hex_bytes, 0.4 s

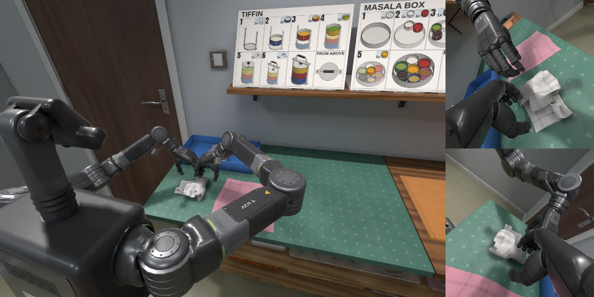R -107 636 754, -7 100 3, -92 -8 38, 50, tips 15 14 125, 21 79 125, 4 80 125, -13 80 121, -27 82 110. L -201 672 828, 0 100 0, -99 0 16, 50, tips 15 -14 124, 21 -79 125, 4 -79 125, -13 -80 122, -27 -82 110. Base. Camera 1509, -4 55 83, 100 7 0

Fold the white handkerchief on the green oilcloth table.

7466D97897A18038197B080080080080080080080080080080080080080080080082C88680F8028017BA7BE800800800800800800800800800800800800800800800800800800
